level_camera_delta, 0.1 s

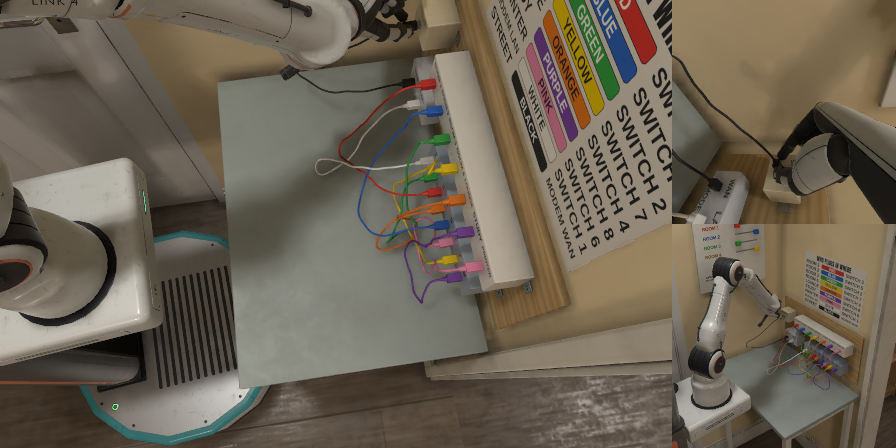R 110 675 615, 69 70 17, -10 -14 98, 1, tips 17 52 176, 23 85 177, 10 64 89, -14 61 80, -31 59 72. Camera 920, -1 95 32, 100 1 0

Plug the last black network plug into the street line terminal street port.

R491500500500500500499t501501500i500499500m500500500r500500500l500500500
